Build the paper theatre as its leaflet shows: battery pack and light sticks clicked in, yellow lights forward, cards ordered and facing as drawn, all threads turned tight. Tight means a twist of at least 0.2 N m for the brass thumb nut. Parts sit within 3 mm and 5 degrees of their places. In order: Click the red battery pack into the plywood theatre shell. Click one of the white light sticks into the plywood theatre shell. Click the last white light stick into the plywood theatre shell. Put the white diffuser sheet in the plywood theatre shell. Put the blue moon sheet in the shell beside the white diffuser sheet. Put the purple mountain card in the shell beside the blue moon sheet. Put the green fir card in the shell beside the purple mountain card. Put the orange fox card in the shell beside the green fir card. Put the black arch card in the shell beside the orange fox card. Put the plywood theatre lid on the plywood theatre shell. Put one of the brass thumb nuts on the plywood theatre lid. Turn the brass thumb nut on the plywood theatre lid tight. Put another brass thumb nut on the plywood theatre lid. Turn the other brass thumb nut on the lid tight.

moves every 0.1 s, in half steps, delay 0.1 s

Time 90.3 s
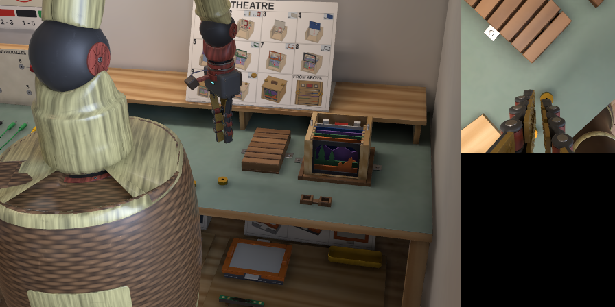C531 R485692591501600500553499415007e464528552

R374514512502456502500
R372514512502456502500
R376514510500460504500
R383514509500462504500
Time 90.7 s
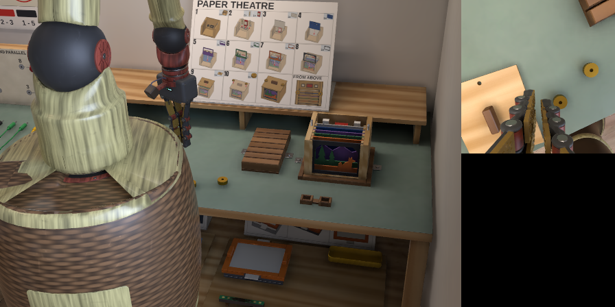C531 R454697594501600500580499439007e447528558

R401514509502466502500
R421516507502474502500
R449518505500482502500
R478520502
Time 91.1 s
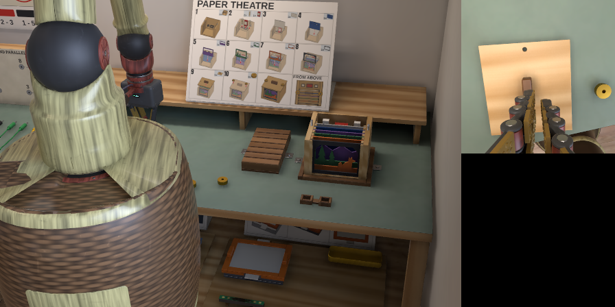C531 R434701596501600500591499459007e433531562

R496514502502498504500
R502506500
hold
R500496498500500500500
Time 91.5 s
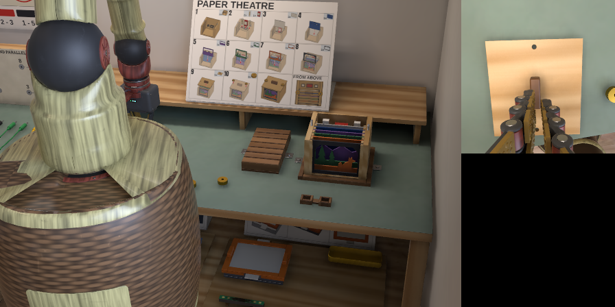C531 R433704596500600501592500461007e432534564

R500496498
hold
hold
hold
hold
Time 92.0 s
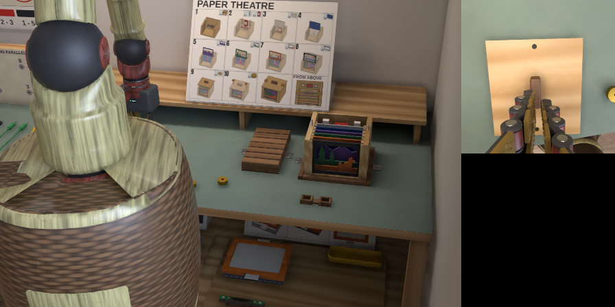C531 R432703596500600501592500461007e431534564

R504498498
hold
hold
hold
R500504498500500500525
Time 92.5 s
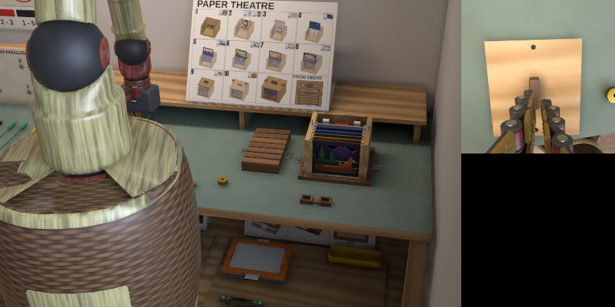C531 R433704596500600501592500461007e432534564

R498516500
R496532504500502500500
R496546504500502498500
R498546502
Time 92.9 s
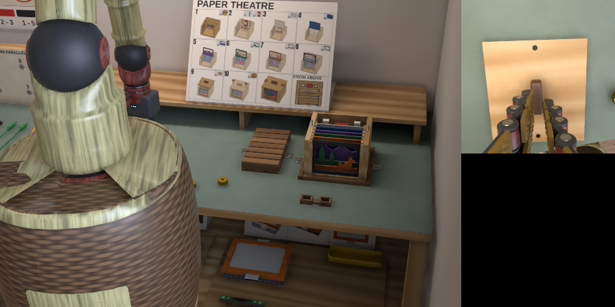C531 R432709597500600500592500460015e431538567

R500538498
R502524498
R502514496
R500504500
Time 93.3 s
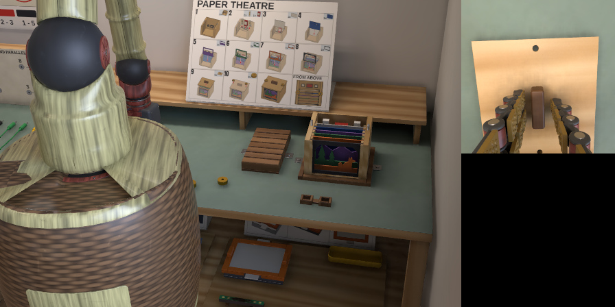C531 R432717597501600500592499460032e431546571

R500500498
hold
hold
R502496498500500500468
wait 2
R500498498
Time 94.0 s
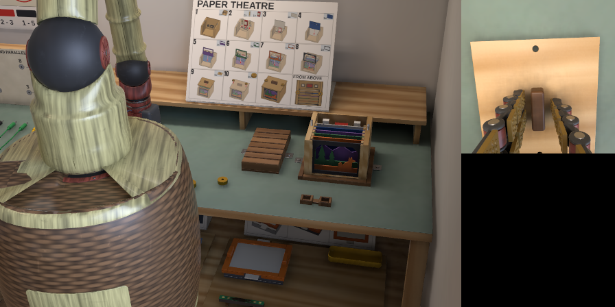C531 R432718597501600500592499460032e431547571

hold
hold
hold
hold
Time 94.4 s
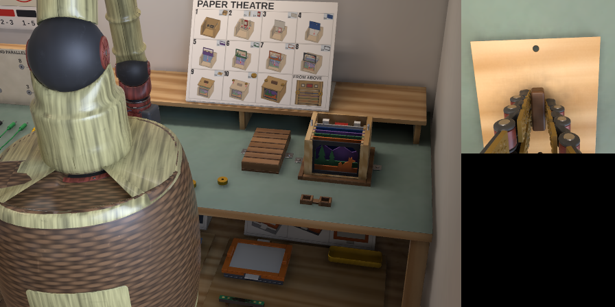C531 R432718597501600500592499460016e431547571

hold
hold
R502494498
R504484498500502500500
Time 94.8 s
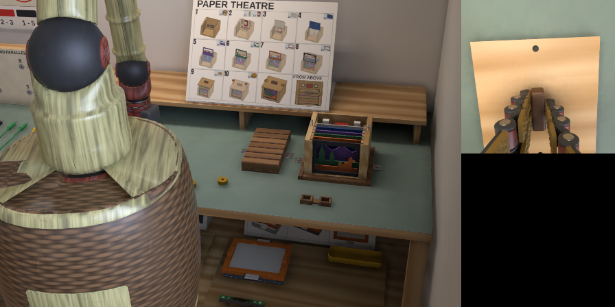C531 R432718597501600500592499460015e431547571

R512472499500504500500
R540464500500512500500
R572460499500522502500
R599458499500532502500
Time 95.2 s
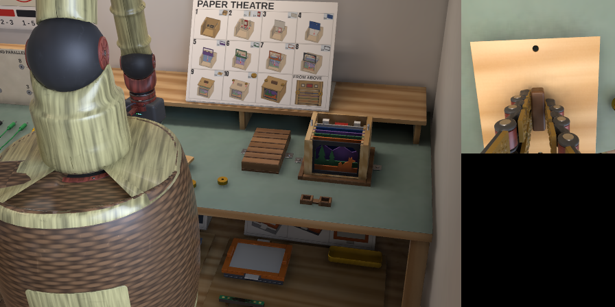C531 R438712598501600500589499454015e433543569

R612456503500536500500
R616456501500536498500
R616456501500538498500
R617456499498538498500
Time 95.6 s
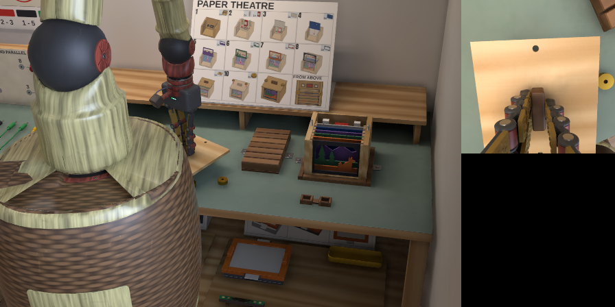C531 R462703598500600501574501432015e450536563

R616456501498538498500
R618454503500538498500
R616456501500538498500
R616454503498538496500
